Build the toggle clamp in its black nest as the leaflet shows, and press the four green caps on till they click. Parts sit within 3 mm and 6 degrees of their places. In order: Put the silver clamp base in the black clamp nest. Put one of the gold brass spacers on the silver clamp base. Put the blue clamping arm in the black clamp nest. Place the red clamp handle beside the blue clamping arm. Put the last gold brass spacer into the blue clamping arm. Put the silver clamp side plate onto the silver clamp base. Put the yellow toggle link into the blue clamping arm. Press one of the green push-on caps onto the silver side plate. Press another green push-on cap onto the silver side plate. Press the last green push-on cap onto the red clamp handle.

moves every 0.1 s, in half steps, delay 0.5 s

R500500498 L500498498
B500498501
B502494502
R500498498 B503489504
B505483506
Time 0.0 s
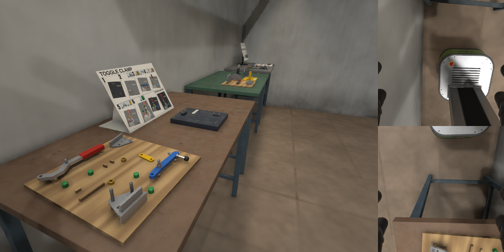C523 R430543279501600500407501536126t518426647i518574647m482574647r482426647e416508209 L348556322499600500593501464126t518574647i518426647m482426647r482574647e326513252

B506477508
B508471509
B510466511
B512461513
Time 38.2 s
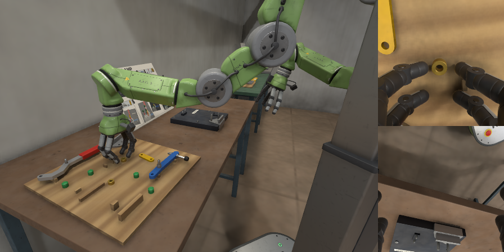C523 R590569483465594502498501400126t518426647i518574647m482574647r482426647e647527415 L439590401501600500440501420028t519522647i518478646m482478647r482522647e515529390

L506500500
Lt500494500m500505500r500495500
L504502500t500494500i500505500m500505500r500495500
Lt500494500i500505500m500505500r500495500
Lt500494499i500505500m500505500r500495500
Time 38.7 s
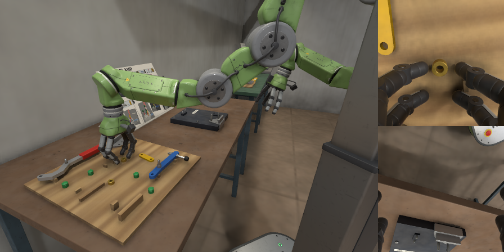C523 R590569483465594502498501400126t518426647i518574647m482574647r482426647e647527415 L439590401500600500440501420028t519522647i518478646m482478647r482521646e515529390

L502502500t500499499i500500499m500506500r500495500
Li500500499m500506500r500495500
Lm500506500r500495500
Lm500505500r500495500
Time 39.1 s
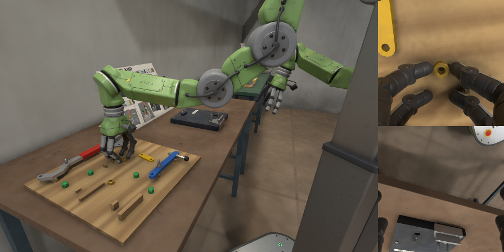C523 R590569483465594502498501400126t518426647i518574647m482574647r482426647e647527415 L439590401500600500440500420016t519516647i518483647m482483647r482517646e516529390

Lm500505500r500495500
Lt500497499i500504499m500503499r500497499
Lt500493497i500509497m500507496r500493496
L502500498t500490496i500514495m500512494r500488494
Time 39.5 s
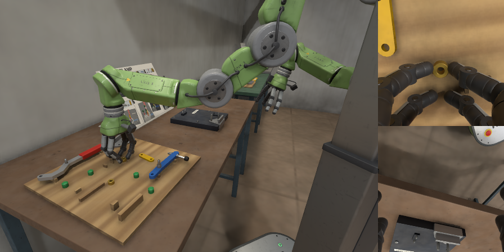C523 R590569483465594502498501400126t518426647i518574647m482574647r482426647e647527415 L439590401501600500440500420015t519514647i518483647m482490647r482511647e516529390

L502496498m500512494r500489494
L500492498m500512494
L500490500
L502486500r500489495
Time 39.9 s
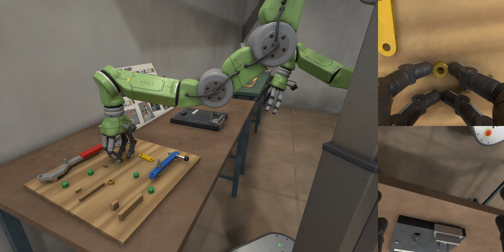C523 R590569483465594502498501400126t518426647i518574647m482574647r482426647e647527415 L439590401500600501440501420015t519514647i518483647m482493647r482507647e516529390

L504486500
L502486498
L502488498
L502490500
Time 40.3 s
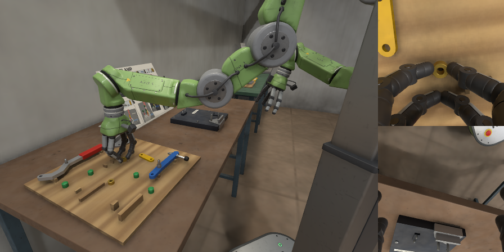C523 R590569483465594502498501400126t518426647i518574647m482574647r482426647e647527415 L439590401501600500440501420012t519513646i518485646m482495646r482506646e516529390

L502494500
L502496500
hold
hold
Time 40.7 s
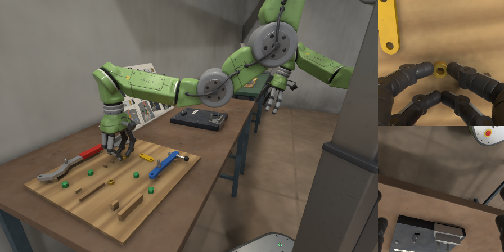C523 R590569483465594502498501400126t518426647i518574647m482574647r482426647e647527415 L439588401501600500440501420012t519513646i518485646m482495646r482506646e516528390

L502494500
L502488500
L504480500
L504476502
L506470504
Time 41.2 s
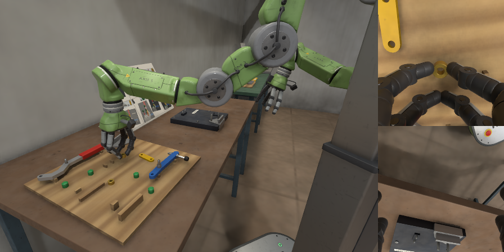C523 R590569483465594502498501400126t518426647i518574647m482574647r482426647e647527415 L439587401501600500440501420012t519513646i518485646m482495646r482506646e516528390

L510464508
L513462515
L519464523
L527464533
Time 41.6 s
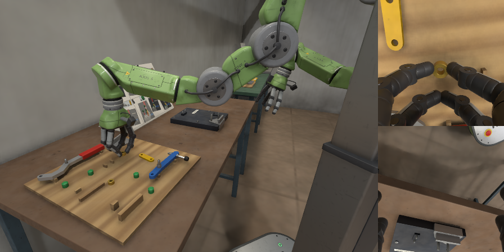C523 R590569483465594502498501400126t518426647i518574647m482574647r482426647e647527415 L439584401500600500440501420012t519513646i518485646m482495646r482506646e516528391

L534468544
L540476554
L543486560
L549496564
